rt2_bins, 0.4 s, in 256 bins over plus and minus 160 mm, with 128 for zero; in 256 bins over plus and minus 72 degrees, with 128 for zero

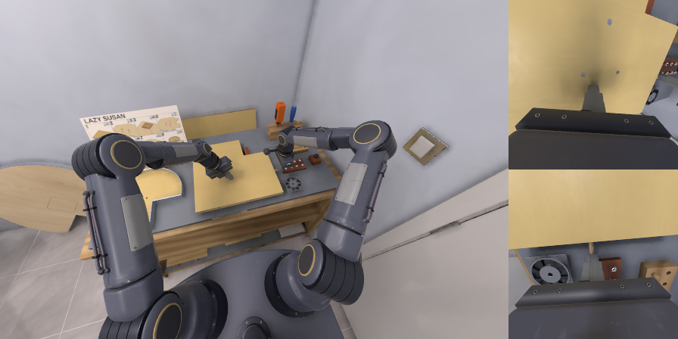R 537 -284 51, 1 0 -100, 100 1 1, 0. L 533 -22 73, 1 -44 -90, 1 -90 44, 0. Base. Head -14 52. Camera 43 -19 740, 60 -15 -79, -24 -97 0

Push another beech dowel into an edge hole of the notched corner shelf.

0 128 138 128 128 128 128 254 128 126 128 128 128 128 255 128 128 128 128 128
